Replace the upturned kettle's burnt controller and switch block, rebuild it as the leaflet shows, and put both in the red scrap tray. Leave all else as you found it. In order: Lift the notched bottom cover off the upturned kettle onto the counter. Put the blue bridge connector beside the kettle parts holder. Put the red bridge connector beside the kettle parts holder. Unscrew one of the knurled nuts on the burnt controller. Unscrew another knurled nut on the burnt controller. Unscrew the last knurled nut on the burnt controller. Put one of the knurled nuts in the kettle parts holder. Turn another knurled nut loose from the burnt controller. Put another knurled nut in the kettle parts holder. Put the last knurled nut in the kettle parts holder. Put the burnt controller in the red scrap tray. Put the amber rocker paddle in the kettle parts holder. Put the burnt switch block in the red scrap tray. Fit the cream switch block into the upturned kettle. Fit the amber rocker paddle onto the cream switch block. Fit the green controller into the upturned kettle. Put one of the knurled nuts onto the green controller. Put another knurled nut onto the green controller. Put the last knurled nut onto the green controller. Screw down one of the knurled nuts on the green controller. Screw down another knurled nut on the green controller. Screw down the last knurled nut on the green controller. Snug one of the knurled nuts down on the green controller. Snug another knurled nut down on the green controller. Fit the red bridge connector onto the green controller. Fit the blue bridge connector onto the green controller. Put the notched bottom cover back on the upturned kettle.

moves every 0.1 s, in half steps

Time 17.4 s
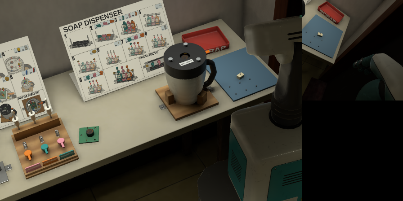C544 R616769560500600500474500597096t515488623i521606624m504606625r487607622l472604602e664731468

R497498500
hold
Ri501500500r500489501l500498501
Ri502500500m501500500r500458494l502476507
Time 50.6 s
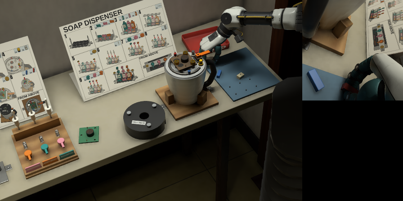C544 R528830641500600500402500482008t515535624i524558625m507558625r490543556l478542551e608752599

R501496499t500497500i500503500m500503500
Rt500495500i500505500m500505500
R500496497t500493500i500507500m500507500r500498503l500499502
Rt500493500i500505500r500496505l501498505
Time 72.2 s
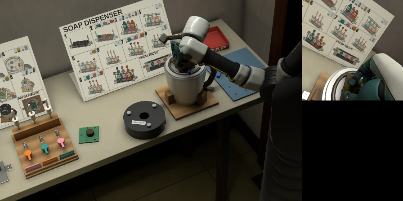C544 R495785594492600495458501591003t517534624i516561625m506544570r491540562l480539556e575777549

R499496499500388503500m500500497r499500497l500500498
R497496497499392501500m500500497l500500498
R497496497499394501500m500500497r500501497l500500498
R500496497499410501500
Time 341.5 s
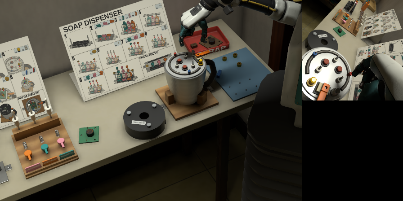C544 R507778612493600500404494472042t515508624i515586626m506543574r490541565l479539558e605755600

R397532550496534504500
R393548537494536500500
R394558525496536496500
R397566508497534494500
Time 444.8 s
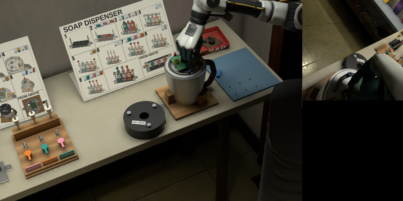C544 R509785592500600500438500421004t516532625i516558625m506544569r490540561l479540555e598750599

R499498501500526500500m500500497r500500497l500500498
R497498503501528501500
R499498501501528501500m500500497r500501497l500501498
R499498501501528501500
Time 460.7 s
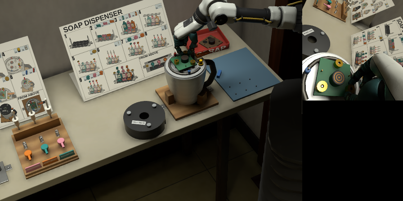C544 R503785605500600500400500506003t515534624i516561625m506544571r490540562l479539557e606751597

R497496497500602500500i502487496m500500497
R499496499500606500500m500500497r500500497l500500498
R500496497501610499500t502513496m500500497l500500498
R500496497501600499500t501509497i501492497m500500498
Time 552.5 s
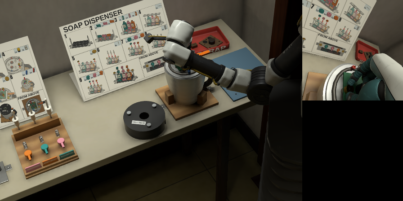C544 R495785594500600499499501600002t511535623i519559624m507545563r489543556l478542551e562773542

R506500497499510499500t519533483i503471485
R506498497499518499500
R506498497499522499500
R501498496500520500500
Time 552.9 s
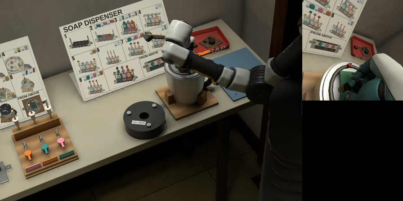C544 R497785593501600498510502599000t517536623i517556624m507545563r489543556l478542551e561772543

Rt514532483i504474487
R486498500500506503500t500528486i505476487
hold
hold
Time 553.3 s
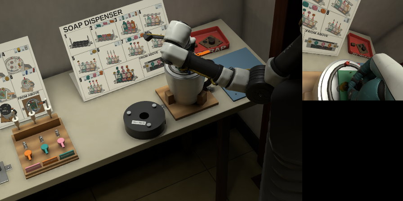C544 R498786594501600499515501599000t513550618i517553623m507545563r489543556l478542551e560772542

hold
R486494494t505510495i504481490m500500501r500500501
R484490493t503497501i501494497m500500503r500499502l500500502
R484486493t502482506i499509502m500497507r500499505l501497505
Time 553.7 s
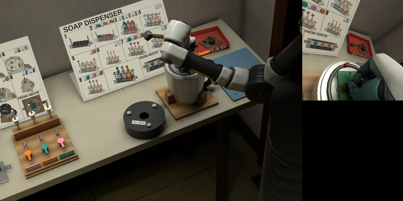C544 R498785594501600499515501599000t513551617i517553623m507545565r490542557l478542552e560771543

R484480493t502476507i498514503m499499506r500498505l501497507
R487478493t503472508i498514503l501498506
R493484496t505478504i499509501m500500502r500500502
R500488500t501494501i500503500m500500502r500500502
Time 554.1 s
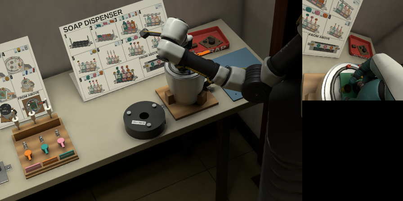C544 R495782593500600498514502599016t516524625i515568626m506544570r490541562l479539558e558770542

Rt500502500i500499500m500500502l500500501
Rm500500502r500500502
R503496497i500499500m500500502r500500502
Rm500500502
Rm500500502
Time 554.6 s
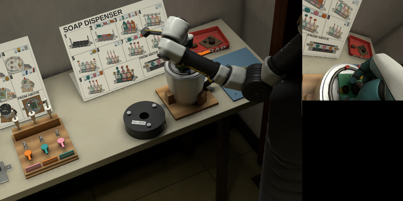C544 R496782593500600498514502599014t516526625i515567626m506543573r490541565l478539559e558770543

Rr500499501
R500496497503476500500t500502500i500499500
R500498497503432500500
R501500499504398501500t499501500
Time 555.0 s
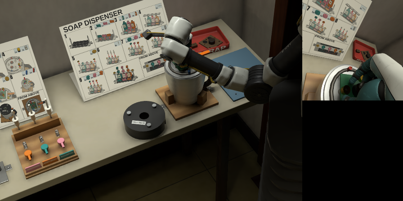C544 R495782593500600499494501600013t516527625i515567626m506543574r490540566l478539559e561772543

R503504500501382501500
R501508499501402501500
R501510499499446501500
R500510497
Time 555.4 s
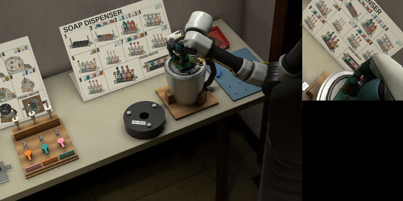C544 R495784594500600500436500577012t515528625i515566626m506543574r490540566l478539559e576776552

R499506496
R499502496t500505500i500495500
R500500497
Rt501504499i500497499
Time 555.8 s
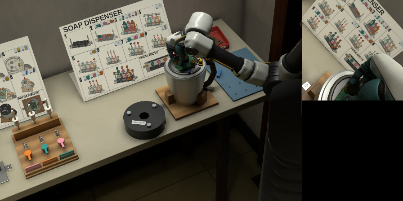C544 R495785593500600499436500577008t515531625i515564626m506543574r490540566l478539559e576777552

Rt501509498i501491498m500500498r500500499l501500499
Rt501514496i502487496m500500497r500500497l501500497
Rt501515496i502485496
Rt501514495m500500497r500500497
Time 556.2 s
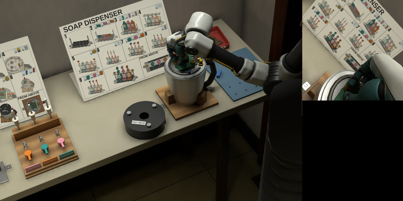C544 R495785594500600499436500577003t516534624i516561625m507543572r490540563l479539557e576777552

Rt501512496i502488496m500500497r500500497l501501497
Rt500509497i501491497m500500497
Rt500507498i501494498m500500497r500500497
Rt500505499i501495499m500500497r500501497l500500498
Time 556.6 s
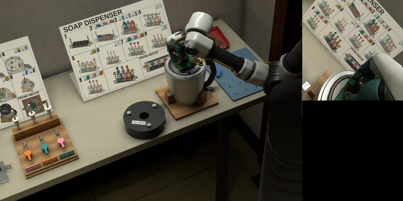C544 R495785594500600499436500577004t516534624i515561625m507543568r490540560l479540554e576777552

Rt500509498i501492498r500501498l500501499
Rt501519493i503482493m500501499r500502499
Rt503530486i506471486m500501499
Rt504533484i507468483m500501498r500501499l500501499
Rt503533484m500500497r500501498l500501498
R500498497499508499500
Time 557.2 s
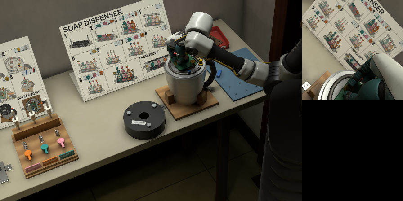C544 R495785594500600499436500577002t516535624i516560625m507545565r490542558l478542552e576777552

R500498497499516499500m500500498r499501498
R500498497501520499500
R500498497501520499500
R503498497500518500500
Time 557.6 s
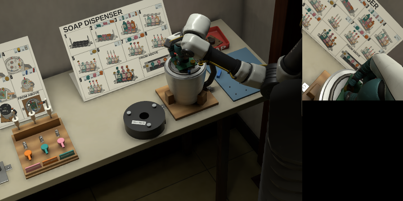C544 R495785594501600499446501584002t514535624i516560625m507545563r489543556l478542551e573776549

R503498497500520500500
R504498499500520500500
R503498497500518500500
R504498499501512499500
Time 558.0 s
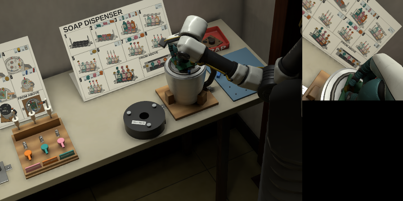C544 R495785593500600499457501590002t512535624i516560625m507545563r489543556l478542551e571776547

Rt508533484i506469484
hold
hold
R504500499500506500500
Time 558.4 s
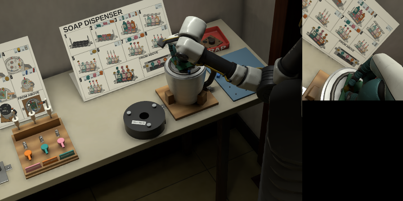C544 R495785594500600500460501591002t513535624i517560625m507545563r489543556l478542551e570776546

R503500497500512500500
R503500497500514500500
R504500499499514499500
R504500499499516499500t510533484
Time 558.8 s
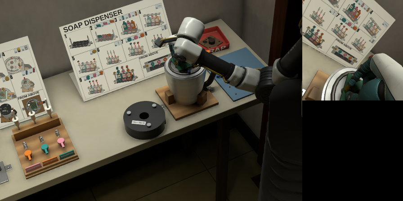C544 R495785593500600499468501595002t512535624i517560625m507545563r489543556l478542551e569775545

R504500499500514500500
R506498497501510499500
hold
hold
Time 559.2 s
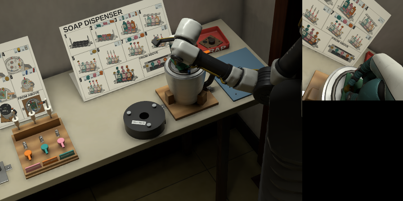C544 R495785593500600499474500597002t512535624i517560625m507545563r489543556l478542551e567775544

R506500497500506500500t512533484
R506500497500512500500
R506500497499516499500
R506500497499514499500
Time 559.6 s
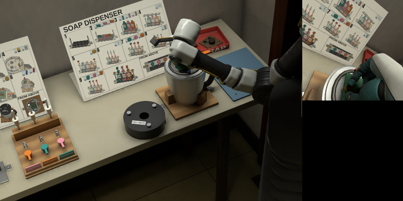C544 R495785593500600499480501598002t511535624i518560625m507545563r489543556l478542551e566774544

Rt514533483
R507498499501504499500
hold
hold
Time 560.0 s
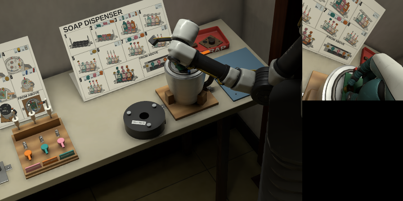C544 R495785594500600500484500599002t511536624i518560625m507545563r489543556l478542551e565774543

R506496497499502499500t511526489i502476490
Rt504509497i500492497
R504494499t500499500i499501500
Rt499496500i499503500
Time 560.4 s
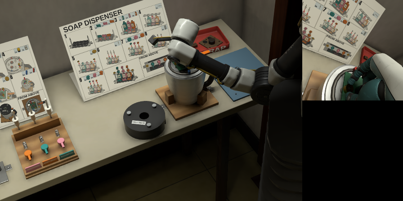C544 R495785593500600499484501599004t511534624i518562625m507545563r489543556l478542551e565774543

Rt500495500i500504500
hold
hold
R501478499497490500500t501497500i498500500m500499504r500498502l500499501
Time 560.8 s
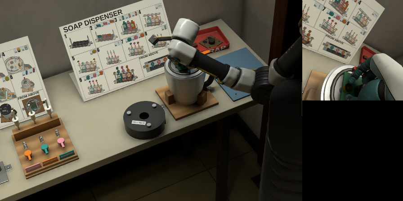C544 R496785593501600499484501599010t512530624i518565625m507545563r489543556l478542551e565774543

R501462501494478500500t502498500m500499506r500499504l501498505
R503460503491458497500t503498501i498500500m499500507r501497505l500499503
R504474501490442493500m499500506r500499506l501498504
R506482500491434492500i499501500m500500502l501498503
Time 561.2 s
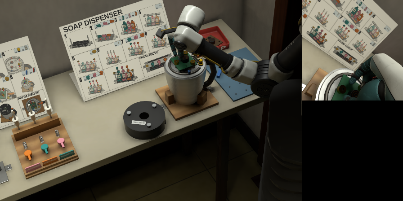C544 R496779594505600494454508588012t514528624i516565625m506544571r490540562l479540556e566773551

R504486499491432492500m500500502r500501503
R504488499496432493500m500500502r500500502l500500502
R506490497499432493500r500500502
R507492496499432493500m500500502l500500501
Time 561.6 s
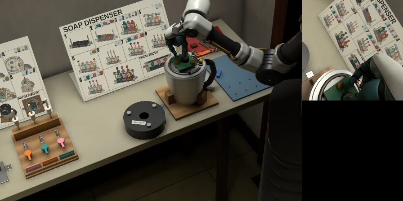C544 R497777594513599495422513562012t515528625i516566625m506543572r490540565l479539558e572772562

R508492494500432494500m500500502l500500501
R508492494500432494500
R511494494501432496500
R513494493500432497500
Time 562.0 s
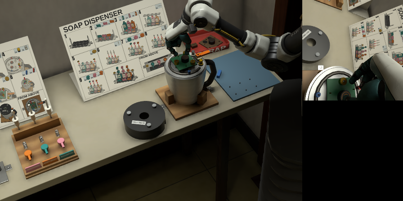C544 R499776594518598505402518513012t515528625i516566625m506543574r490540566l478539559e578768574

R513496493499432499500
R514496494497432500500
R517498494496432501500
R520498494494432503500
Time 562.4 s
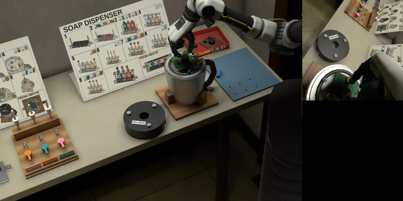C544 R502776593515598511408518466012t515528625i516566625m506543574r490540566l478539559e586761586

R521500493490434504500
R525502494486434509500
R527506496482436510500
R525512497480448511500
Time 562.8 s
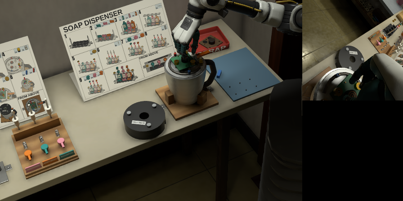C544 R507778592505600507432508427012t515528625i516566625m506543574r490540566l478539559e593751597

R523518497480462511500
R513512499487480507500
R504502499496492504500
hold
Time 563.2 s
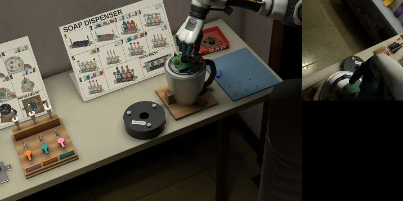C544 R509780592499600500443500418012t515528625i516566625m506543574r490540566l478539559e597746601

R500498497500500500500
hold
R499504499
R497516497501502499500
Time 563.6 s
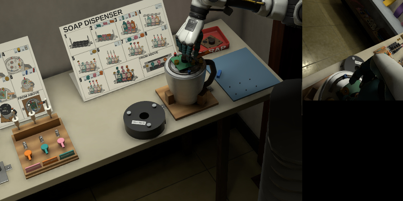C544 R509781592500600500443500418012t515528625i516566625m506543574r490540566l478539559e597747601

R497522497503502497500
R499522499
R499514499
R500508497
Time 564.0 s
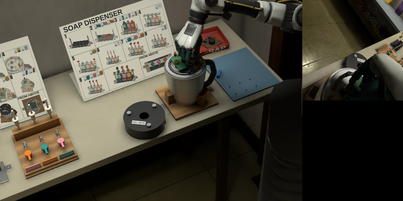C544 R509785592501600501442501419012t515528625i516566625m506543574r490540566l478539559e596750598

R500502497t501505500i500496500
hold
Rt500501500i500496500
R501502499t500503499i500498499
Rt501509498i501493498m500500498r500500498l501501499
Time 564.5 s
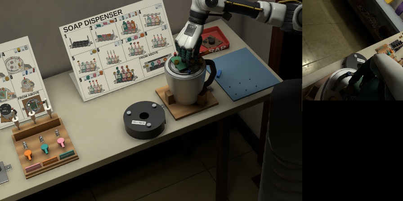C544 R509785592501600501442501419009t515530625i515563625m506543574r490540566l478539559e596751598

Rt502514496i502489496m500500497r500500497l501501497
Rt502514496i502489497
Rt501514496i501489497m500500497r500500497
Rt501513496m500500497r500500497l500500498
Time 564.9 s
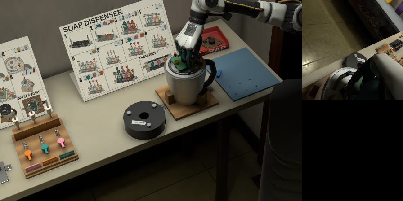C544 R509785592501600501442501419004t515533624i516560624m506543571r490540563l479540556e596751598

Rm500500497l500500498
Rm500500497r500500497l500501498
Rt501517494i502486495m500500497l501501498
Rt503527488i505477489m500500497r500501498l500501498
Rt504532485i506472486m500500497r500501498l500501498
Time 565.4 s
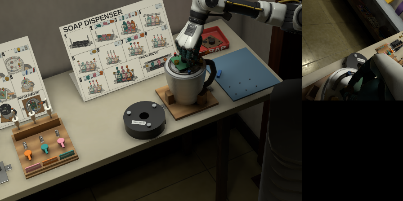C544 R509785592501600501442501419003t515533624i516560624m507544566r490540559l479541553e596751598

R500500497500508500500t504533485i506471485m500500497r500501498
R500500497500514500500t503533485m500501498r500501498l500501498
R500500497500518500500m500501498
R500500497499520499500
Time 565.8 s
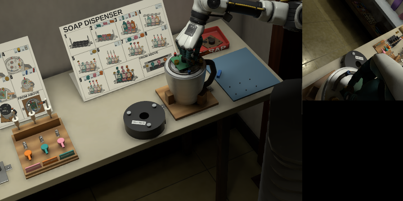C544 R509785592501600501436501423003t515534624i516559624m507545563r490542557l478542551e599749599

R500500497500520500500r499501499
R499500499500520500500
R499500499500520500500
R499500499500522500500
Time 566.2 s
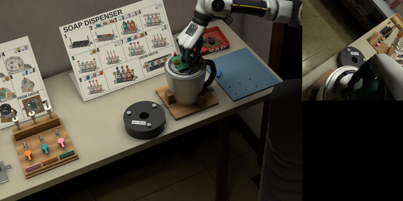C544 R509785592501600500426501433003t513534624i516559624m507545563r489542556l478542551e603748600

R497500500501520499500
R497500500501520499500
R497500500500520500500t508533485r500501500
R499500501501520501500
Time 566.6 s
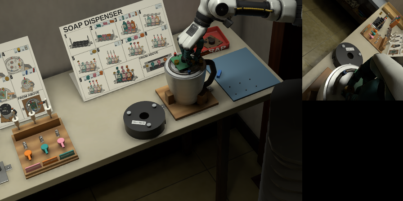C544 R509785592501600500417501444003t511534624i516558624m507545563r489542556l478542551e605747601

hold
Rt510533484i505472486
R497500500500502500500
hold
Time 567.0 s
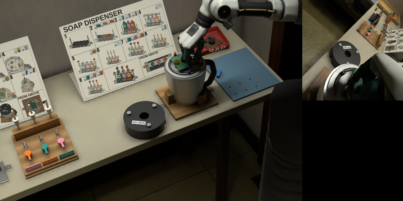C544 R509785592501600500414501449002t511534623i517558624m507545563r490543556l478542551e607746601

Rt512533484
R499500501501504499500
R497500503501512499500
R499500501501518499500
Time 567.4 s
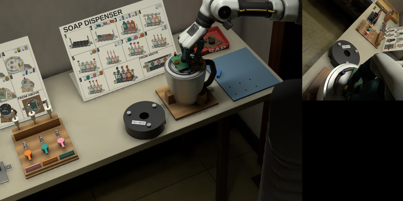C544 R509785592501600500412501452002t511534623i517559624m507545563r490543556l478542551e607746601

R499500501500520500500
R499500501500518500500
Rt514533484i505473486
hold
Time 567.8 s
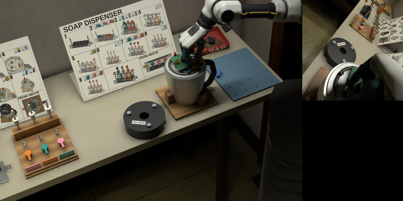C544 R509785592501600499408501461002t510535623i517558624m507545563r490543556l478542551e609745601

R497500503
hold
hold
R497500503503508500500t515533484i505473487
